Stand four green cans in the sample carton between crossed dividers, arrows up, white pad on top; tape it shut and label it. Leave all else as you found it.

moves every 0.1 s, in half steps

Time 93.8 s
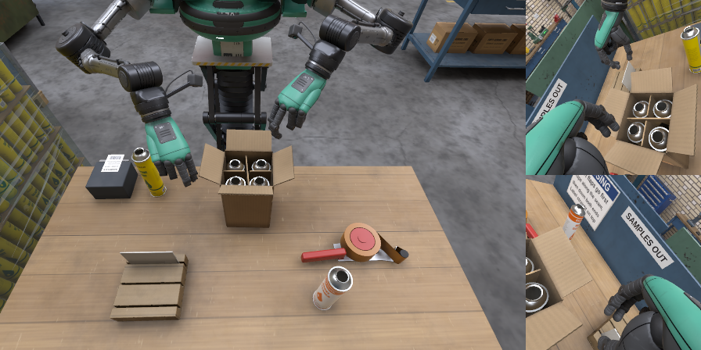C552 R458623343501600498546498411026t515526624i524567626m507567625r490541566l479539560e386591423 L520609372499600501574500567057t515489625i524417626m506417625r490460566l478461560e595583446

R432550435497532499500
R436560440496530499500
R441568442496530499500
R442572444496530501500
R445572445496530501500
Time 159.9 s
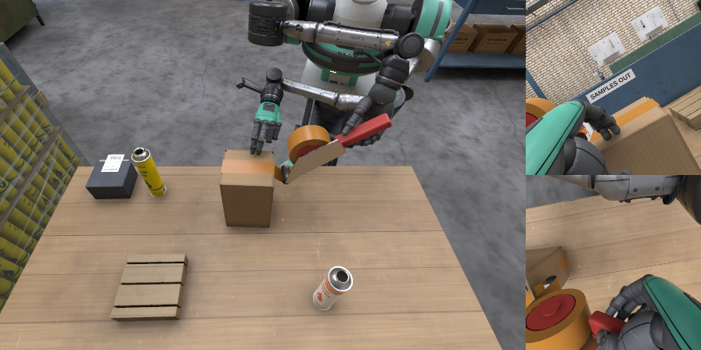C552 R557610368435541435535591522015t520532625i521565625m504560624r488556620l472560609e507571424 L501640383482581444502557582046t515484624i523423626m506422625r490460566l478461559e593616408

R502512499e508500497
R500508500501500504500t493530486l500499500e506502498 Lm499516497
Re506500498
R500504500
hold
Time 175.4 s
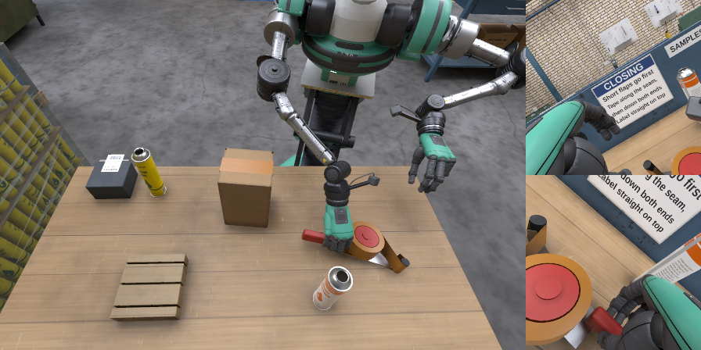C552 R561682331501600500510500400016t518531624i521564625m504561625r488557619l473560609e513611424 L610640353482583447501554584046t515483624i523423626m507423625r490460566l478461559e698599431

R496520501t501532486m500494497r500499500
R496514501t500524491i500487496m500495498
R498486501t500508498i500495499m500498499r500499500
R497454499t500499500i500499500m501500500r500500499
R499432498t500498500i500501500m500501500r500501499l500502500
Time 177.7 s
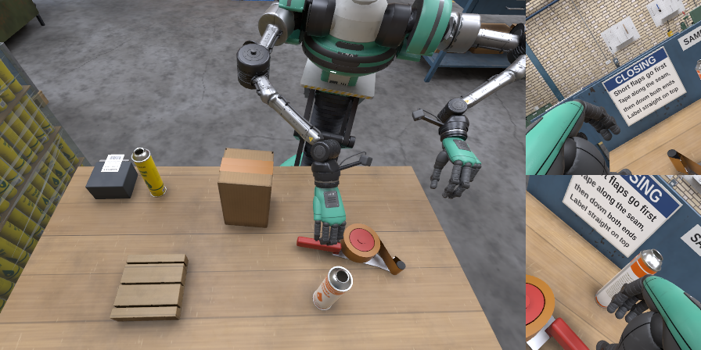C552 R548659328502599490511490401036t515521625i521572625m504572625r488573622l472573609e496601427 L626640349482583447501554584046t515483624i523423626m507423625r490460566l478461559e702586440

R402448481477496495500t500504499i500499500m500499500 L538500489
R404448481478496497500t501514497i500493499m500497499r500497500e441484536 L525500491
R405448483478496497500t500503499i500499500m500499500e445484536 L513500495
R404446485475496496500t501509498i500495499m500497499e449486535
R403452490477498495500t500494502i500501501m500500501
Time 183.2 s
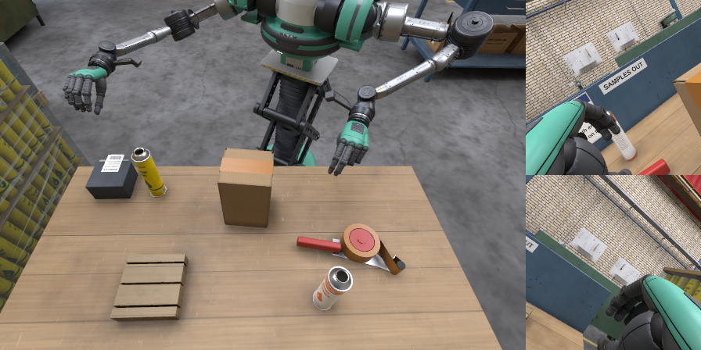C552 R383623404499564424499424436028t515525624i521568626m504569626r488569622l472571609e424618527 L556640366469583453523554581046t515483624i523423626m507423625r490460566l478461559e649582441

R501550497e520590478 L500546500502500499500e495532493
R499560498502500499500e522598477 L499558498e493538492
R497556499e518590479 L499556498e493538492
R498550501e513580483 L500550500e494536494
R500540500e508572487 L500540500e495532498
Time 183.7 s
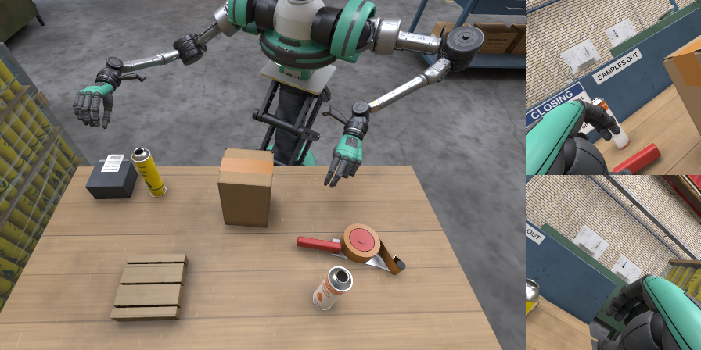C552 R382637404499565424499424435028t515525624i521568626m504569626r488569622l472571609e429641522 L556654366469583454523553581046t515483624i523423626m507423625r490460566l478461559e647591439

R503540501e508572487 L500540500e495532498
R503534501e509572484 L501536502e496528499
R501518502498500501500e505564483 L501522502e498520505
R501500502e505540485 L501504502498500501500
hold
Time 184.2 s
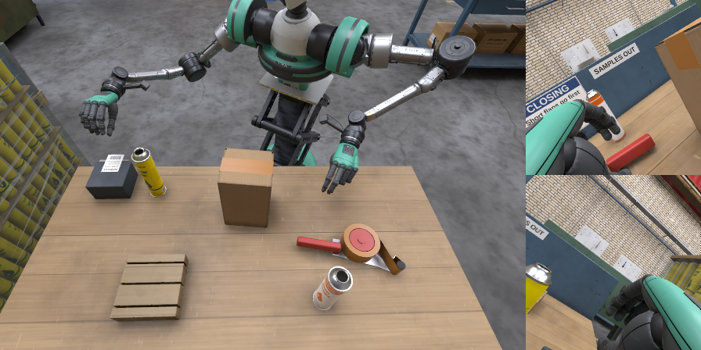C552 R383644404499565424499424435028t515525624i521568626m504569626r488569622l472571609e430657519 L556661366469583454523554581046t515483624i523423626m507423625r490460566l478461559e646597439

hold
hold
hold
R464524517 L499502498
R432542535500498500500
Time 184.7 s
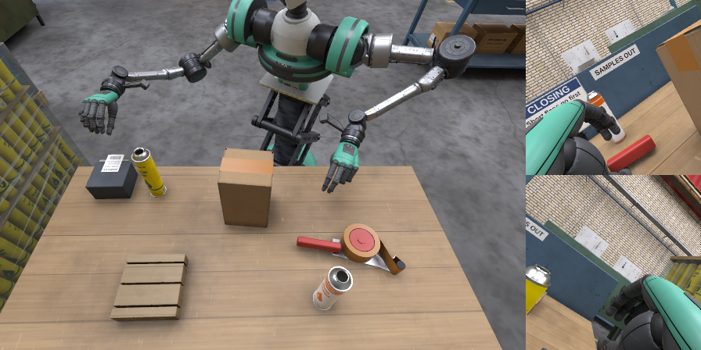C552 R381644405499565424499424435028t515525624i521568626m504569626r488569622l472571609e431656518 L556661366469583453523554581046t515483624i523423626m507423625r490460566l478461559e647597439

R423546540
R437536533497498499500
R454526525500498500500
R468518518
R480510509
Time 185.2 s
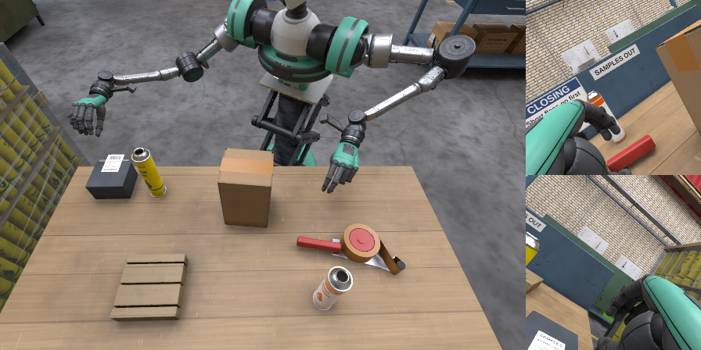C552 R366653412501564423500423436028t515525624i521568626m504569626r488569622l472571609e429653514 L556661366469583453523554581046t515483624i523423626m507423625r490460566l478461559e647597439

R489506506
hold
R498502501
hold
hold
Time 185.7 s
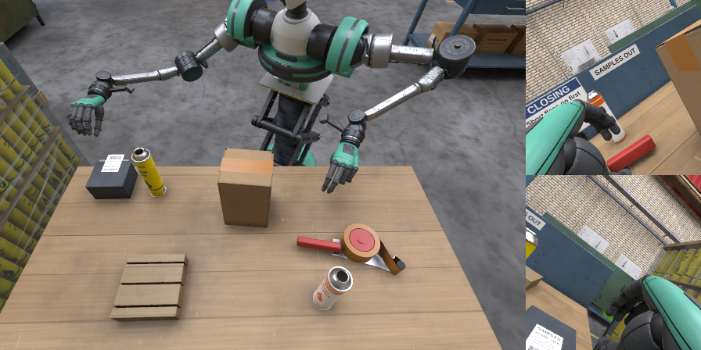C552 R364654413500564424500424436028t515525624i521568626m504569626r488569622l472571609e428652513 L556661366469583453523554581046t515483624i523423626m507423625r490460566l478461559e647597439

hold
R509514507494498500500t500501500i500498499m500499499r500498500l500498500
R518528515487498498500t500506499i500495499m500498499
R529546522482496498500t500501500i500498500m500499500
R531552523478496499500t500505499i500497500m500499500
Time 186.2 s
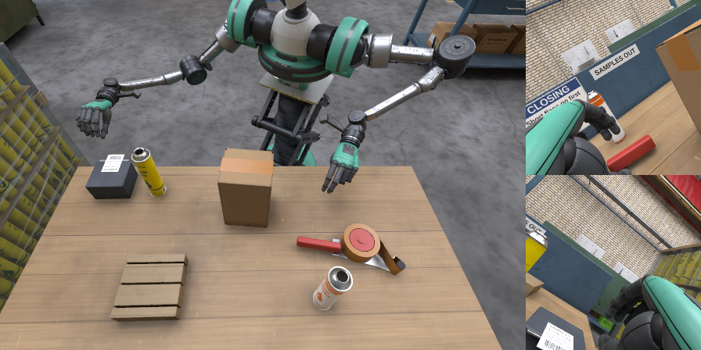C552 R368660416503557418501418443023t515528624i521565625m504567625r488567622l472569609e432657515 L556661366469583453523554581046t515483624i523423626m507423625r490460566l478461559e647597439

R533560520479494501500t501509498i500496499m500497499
R532560512481496500500t500499501i500502500m500499500
R525552500487496500500
R519546489
R514536478
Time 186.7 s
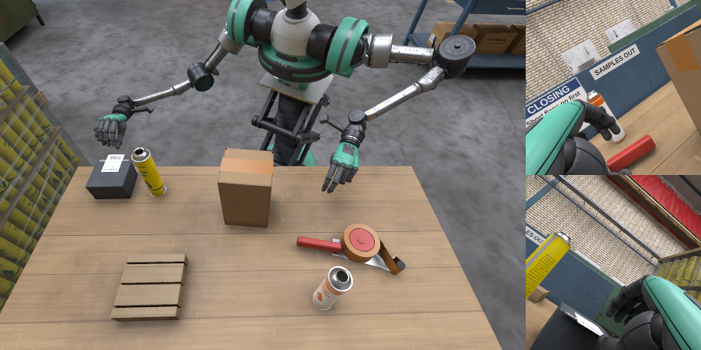C552 R375673416505547412503412453023t515528625i521566625m504566625r488567622l472569609e439664513 L556661366469583453523554581046t515483624i523423626m507423625r490460566l478461559e647597439

R513534472500500500500
R509520465
R505510460t500504500i500498500m500498500r500497500l500497500
R500502470t500506500i500495500m500495500r500495500l500495500
R501502485r500495500
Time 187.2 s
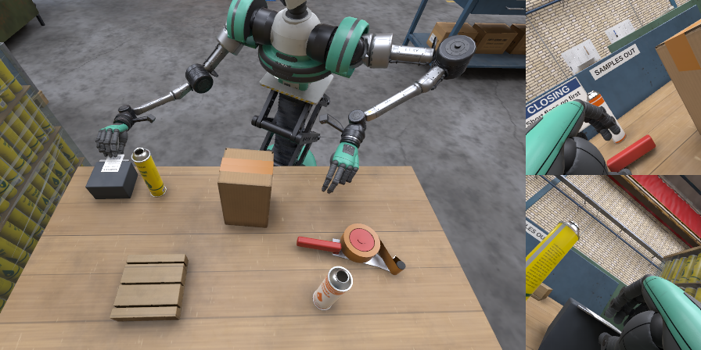C552 R376677408505547412503412453017t515531625i521563625m504563625r488563622l472565609e439661506 L556661366469583453523554581046t515483624i523423626m507423625r490460566l478461559e647597439

Rt500505500i500495500m500495500r500495500l500495500
R500500500t500505500i500495500m500495500r500495500l500495500
Rt500505500i500495500m500495500r500495500l500495500
Rt500505500i500495500m499495500r500495500l501495500
Rt500505500i500495500m499495500r500495500l501495500
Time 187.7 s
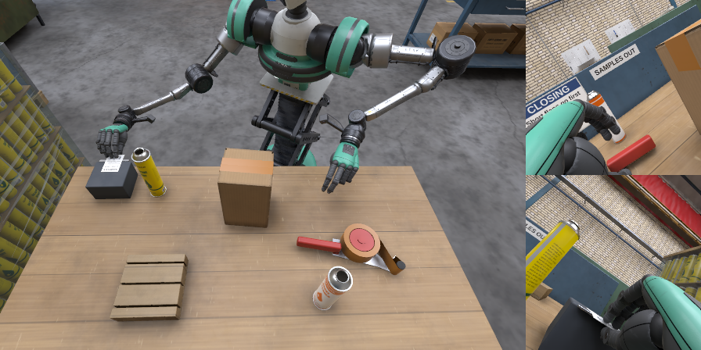C552 R376677408505547412503412453003t515538625i521556626m504556626r488556622l472558609e439661506 L556661366469583453523554581046t515483624i523423626m507423625r490460566l478461559e647597439

Rt500506500i500495500m500497500r500495500l500495500
Rt500503499i500498499m500499499r500495500l500495500
Rt500508497i500497498m501498498l500496500
Rt501513495i500494497m500496498r500497499
Rt501516494i500492497m500495498r500496498
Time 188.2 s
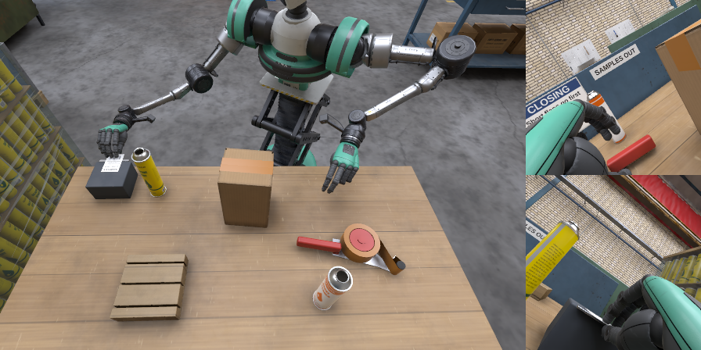C552 R376676408505547412503412453000t515541624i521555625m504555625r488553623l472552609e439661506 L556661366469583453523554581046t515483624i523423626m507423625r490460566l478461559e647597439

hold
R501500502t501513495
R500494506
R500488511r501495498
R500484517
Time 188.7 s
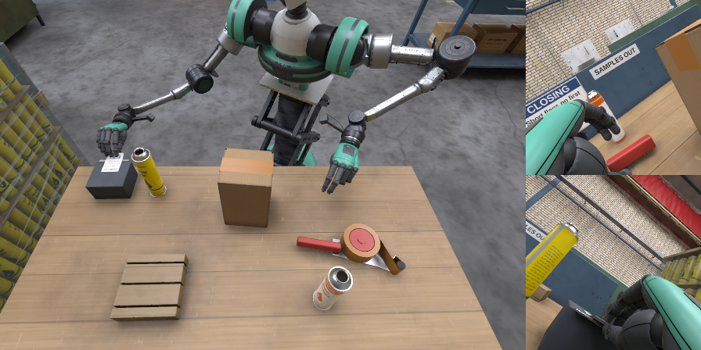C552 R376675409505547412503412453000t515543624i522554625m504555625r487550621l472552609e439662507 L556661366469583453523554581046t515483624i523423626m507423625r490460566l478461559e647597439

R499478522
R499472522
R498464524e499508532
R499462528e496506537
R499462528e497506533
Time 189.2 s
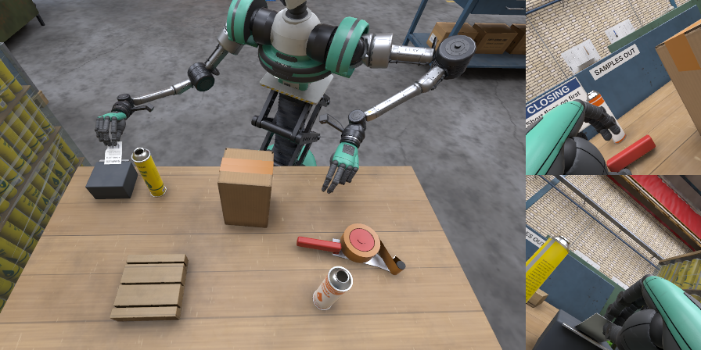C552 R376667415505547412503412453000t515544623i522554625m503555625r488548620l472552609e439664514 L556661366469583453523554581046t515483624i523423626m507423625r490460566l478461559e647597439

R498466524
R498476518t502510496i499492497m501495498r500501500
R498482513
R501488508
R499492504
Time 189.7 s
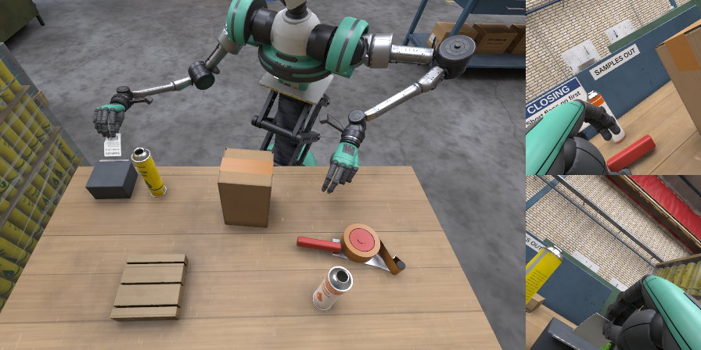C552 R376662419505547412503412453000t516543623i521554625m504554625r488549620l472552609e439665518 L556661366469583453523554581046t515483624i523423626m507423625r490460566l478461559e647597439

R501496502
hold
hold
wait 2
R500498500 L504498492499498498500
L507496478499494496500
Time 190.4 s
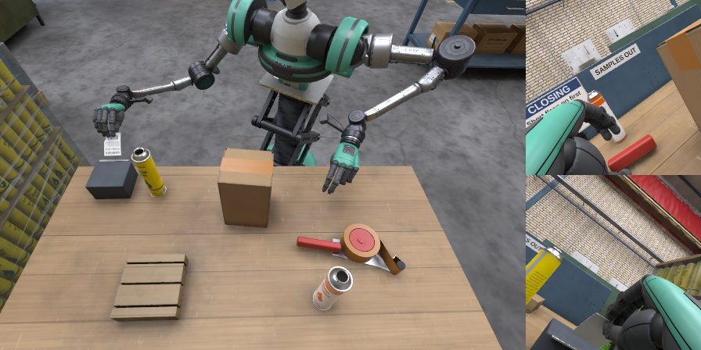C552 R376662419505547412503412453000t516543623i521554625m504554625r488549620l472552609e439665519 L556661365470583453523554581046t515483624i523423626m507423625r490460566l478461559e646597439

L514494461497490492500e499524492
R500500500 L518494449496486489500
L523492439497482486500
L525494432500478483500
L523494428505478479500
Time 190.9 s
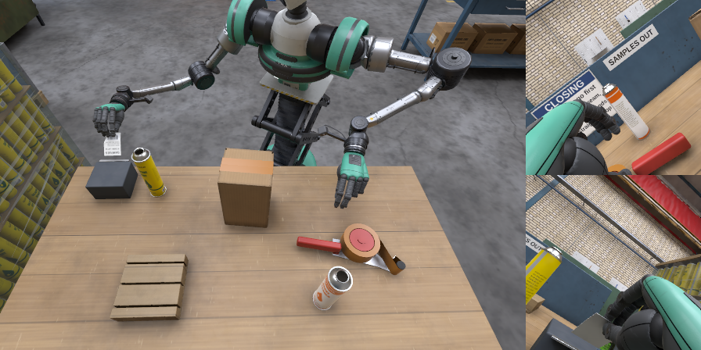C552 R376662419505547412503412453000t516543623i521554625m504554625r488549620l472552609e439665519 L562659351487585449517552583046t515483624i523423626m507423625r490460566l478461559e645604435

L520498431513482476500
L514498438520486474500
L503500448527492474500e465552455
L486496460534502475500e455542450
L467488473539512478500e447532447
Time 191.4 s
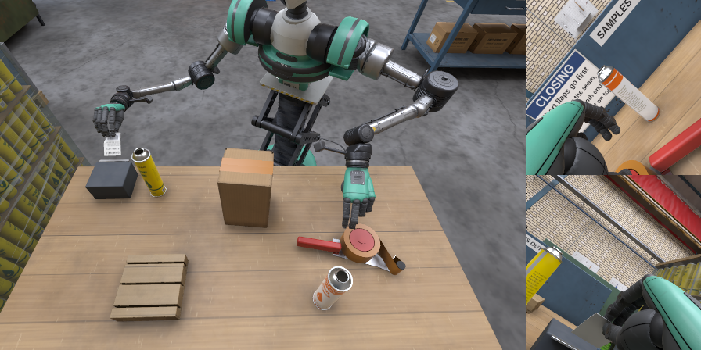C552 R376662419505547412503412453000t516543623i521554625m504554625r488549620l472552609e439665519 L564659338509595470520528594046t515483624i523423626m507423625r490460566l478461559e638616424

L448480484542524481500e438528444
L425462492541536485500e426520439
L404434498536548494500e415506439
L388410506530558500500e405494440
L381392517523566505500e400478444
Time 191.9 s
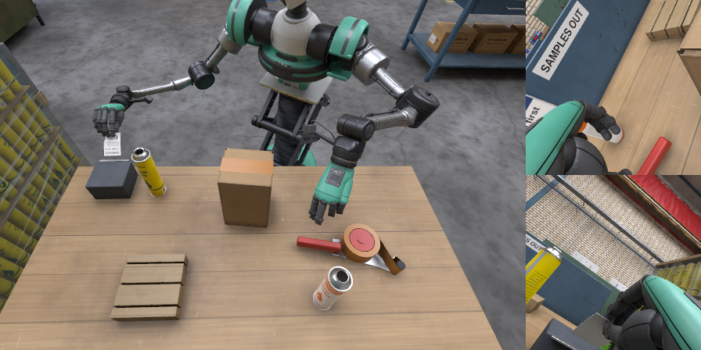C552 R376662419505547412503412453000t516543623i521554625m504554625r488549620l472552609e439665519 L542645338511599497556496583046t515483624i523423626m507423625r490460566l478461559e618620409

Rt502509497m500495497 L383384529517570507500e400466452
L393382540511570507500e409460464
L406386546507566508500e417456476
L420398549503560509500e429456485
L436410546500552511500e442460491
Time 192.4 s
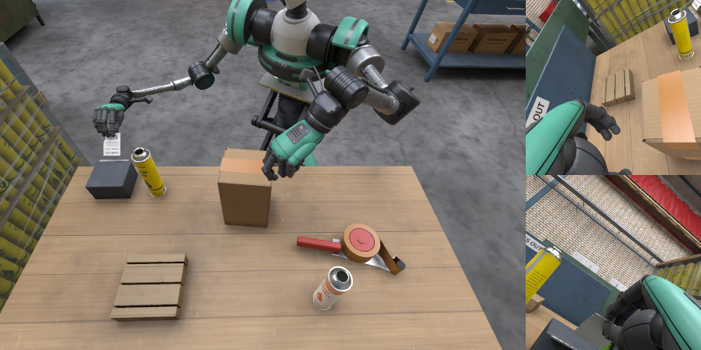C552 R376662419505547412503412453000t516543624i521554625m504554625r488549620l472552609e439665519 L516617348504600501592496538046t515483624i523423626m507423625r490460566l478461559e596609400

L450430539499542509500e454468495
L468450528498530507500e467478497
L481472517499516504500e483488500
hold
L501496502
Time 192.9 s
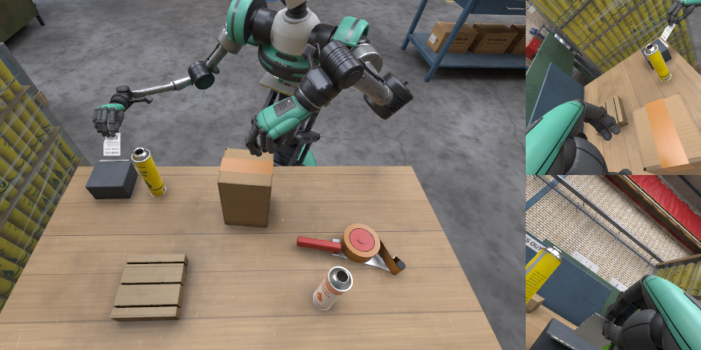C552 R376662419505547412503412453000t516543624i521554625m504554625r488549620l472552609e439665519 L510608353500600500598500521046t515483624i523423626m507423625r490460566l478461559e589604399

L502500499500500500500
hold
hold
R523484498 L501524502t500494500i500506500m500505500
R547468494 L501546502
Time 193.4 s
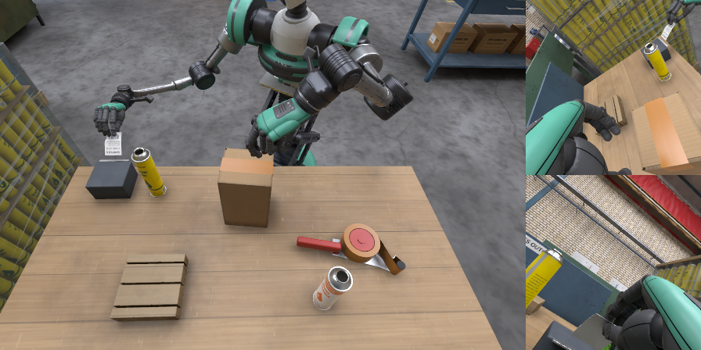C552 R378660419505547412503412453000t516543624i521554625m504554625r488549620l472552609e439665519 L510611353500600500598500520040t515481624i523426626m507425625r490460566l478461559e589605399

R573454491 L502554499i500506500m500505500
R588444490497502499500 L502540499t500496500i500506500m500505500
R596438489 L500530500t500497500i500506500m500505500
R596438489e519514546 L500522500t500497500i500506500m500505500
R593436488e507504544 L501512502t500496500i500506500m500505500
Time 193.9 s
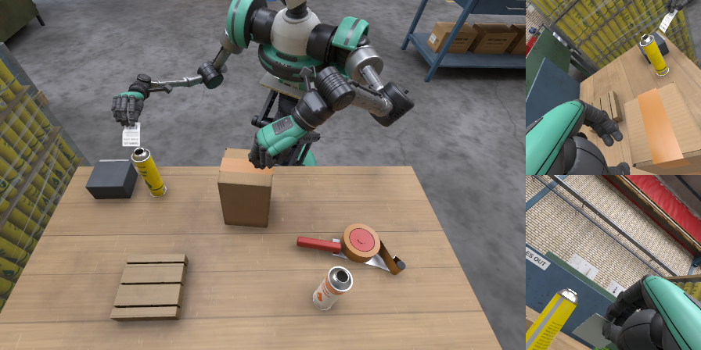C552 R401646417504547412502412453000t516543624i521554625m504554625r488549620l472552609e447672530 L510620353500600500598500521026t515475624i523435626m507433625r490460566l478461559e592611399

R595438488500500500500 L501508502t500496500i500506500m500505500
R595436488 Lt500496500i500507500m500505500
R596438489497502499500 Lt500496500i500507500m500505500
R596438489 Lt500496500i500507499m500505500
R596438489e496496499 Lt500496500i500507499m500505500
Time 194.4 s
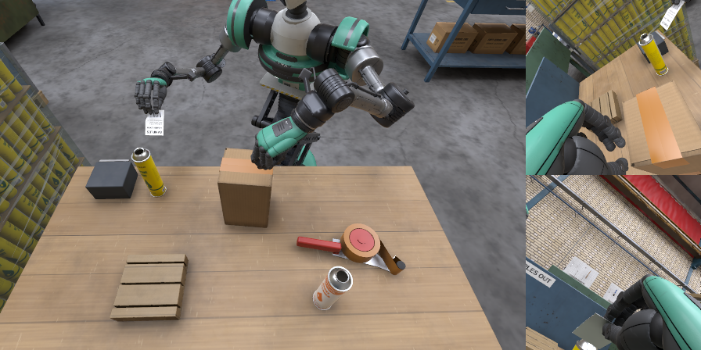C552 R425631414503546411501411454000t516543624i521554625m504554625r488549620l472552609e444669539 L510621353500600500598500521011t516469624i524445626m507441626r490460566l478461559e593611399

R597438487e513514470 Lt499495500i500506500m500505500
R596442483e531528444 Lt499495500m500506500
R595454469i499491497 Lt500495500m500506500
R592468453 Lt500495500m500505500
R591482440500502500500 Lt500495500
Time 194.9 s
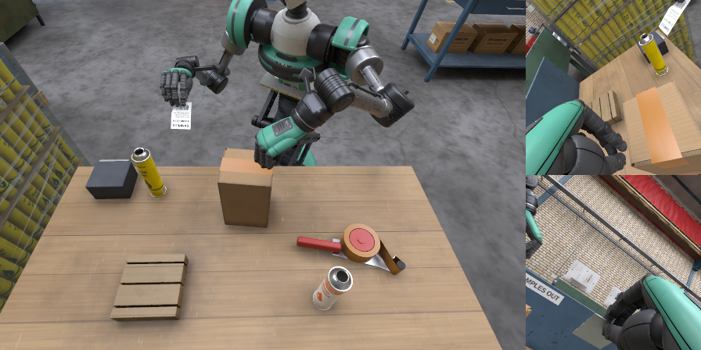C552 R449619407503546411500411454000t516542624i521553625m504554625r488549620l472552609e452675525 L510620353500600500598500521000t515462624i524450626m507449626r490460566l478461559e593611399

R591490434 Lt500495500
R592490431e547508424 Lt500499499m500501499
R591492432e524494434 Lt500495498i499502499m499503498r500500499l500500499
R589492433500502500500e511488441 Lt501491497i499504498m499504498r500500498l500500498
R589494433e508484440 Lt502485495i498507497m499506497r500500497l501500497
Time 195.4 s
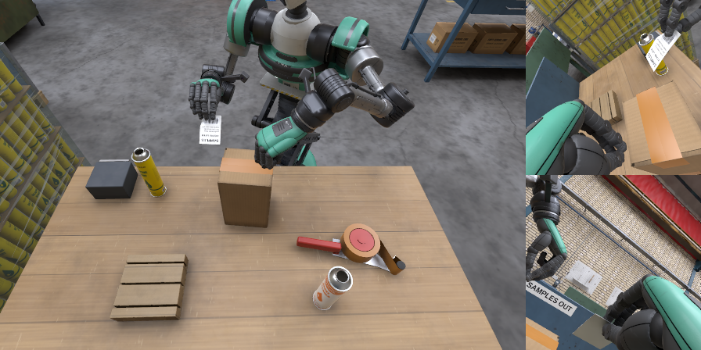C552 R472617390501546411499411454000t516542624i521553625m504554625r488549620l472552609e462676506 L510621353500600500598500521000t515459624i523450625m506450625r490460564l478461558e593611399

R591492432e510478437 Lt501494499i500503499m500502499r500500497l501499497
R589492435e508476438 Lt500498499i500501499m500501499r500500497
R577492443e504474446 Lr500500497l500499498
R560496453498502501500e499476456 Lr500499498
R543496466e494478466
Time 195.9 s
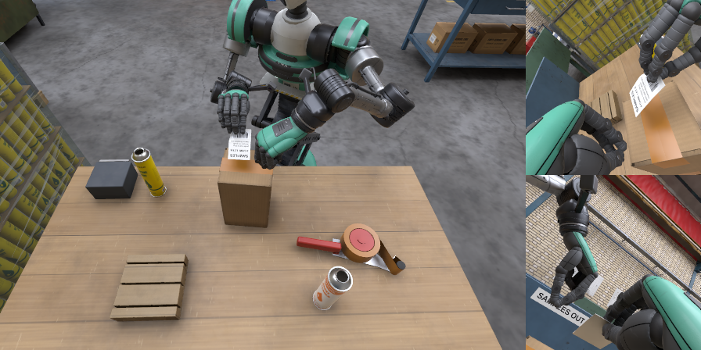C552 R491616376500546411499411454000t516542624i521553625m504554625r488549620l472552609e465670491 L510621353500600500598500521000t515459624i524450625m506450625r490459560l479460555e593611399

R530498477e491482475 Li499502500
R519498487e488484485 L500498500
R511498494e488488491
R506498498
hold
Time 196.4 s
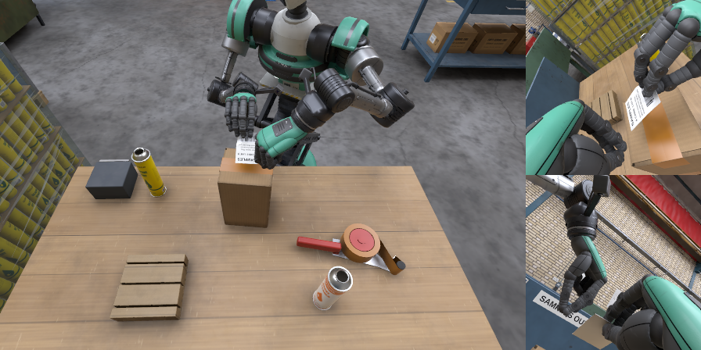C552 R495615373500545411498411455000t516542624i521553625m504554625r488549620l472552609e463667487 L510620353500600500598500521000t515459624i524450625m506450625r490459560l479460555e593611399

hold
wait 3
R499500503
hold
hold
R498500501
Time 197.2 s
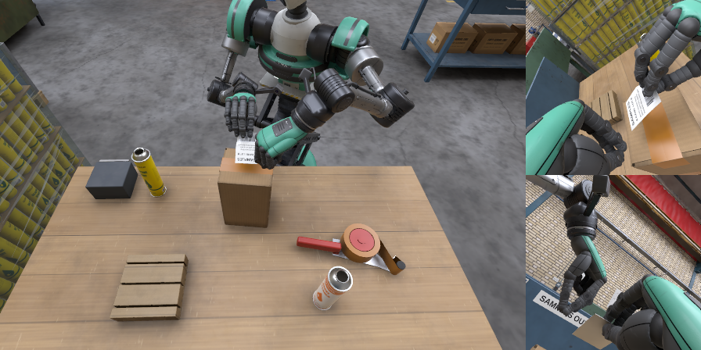C552 R495616373500545411498411455000t516542624i521553625m504554625r488549620l472552609e462667487 L510620353500600500598500521000t515459624i524450625m506450625r490459560l479460555e593611399

hold
hold
R499520492501504497500e501502502 L494502502500502500500
R498540482501506496500t503510497i499491496m501497499e502504506 L489504504
R496550478501506496500e498504507 L485508505500504500500
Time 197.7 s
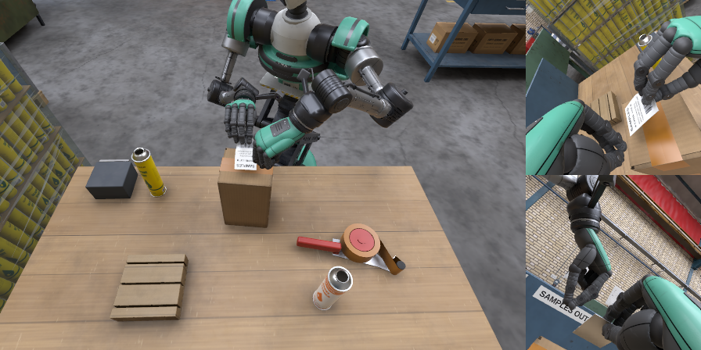C552 R494621371499546411495411454000t516542624i521553625m504554625r488549620l472552609e462667488 L508621353500600500598500520000t515459624i524450625m506450625r490459560l479460555e592612399

R497542484501506497500e494502506 L485508505
R497532492e491500505 L485508505500504500500
R500526500e490500508 L485504505
R501522504e489500510 L485504505500504500500
R500520506e489502512 L485506505500504500500
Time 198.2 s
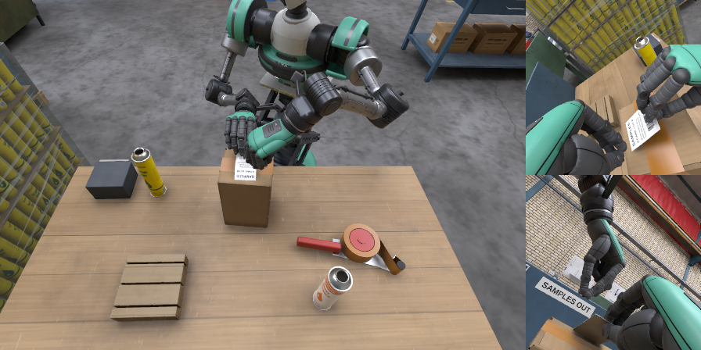C552 R494629370497546411494411454000t516542624i521553625m505554625r488549620l472552609e460667490 L505623354500600500599500516000t515459624i524450625m506450625r490459560l479460555e590612399

R500518506e494506513 L485508505500504500500
R503518508e498508511 L485508505500504500500
R502512506 L485506505
L486508507500504500500
L481518511
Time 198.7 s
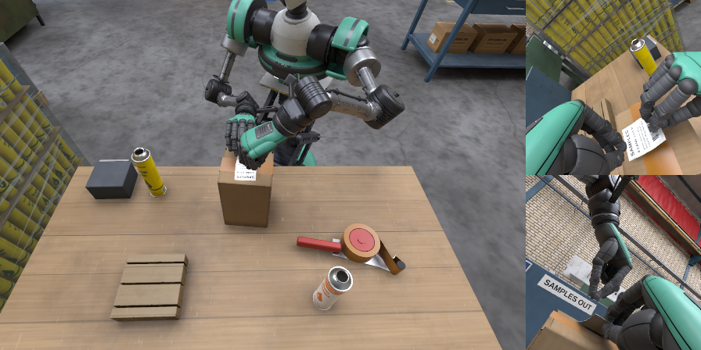C552 R494632371497546411494411454000t516542624i521553625m505554625r488549620l472552609e460669492 L501625356500600500599500513000t515459624i524450625m506450625r490459560l479460555e587613399

L476530515
L476538515
L479536514e503510501
L488530508
L496522506
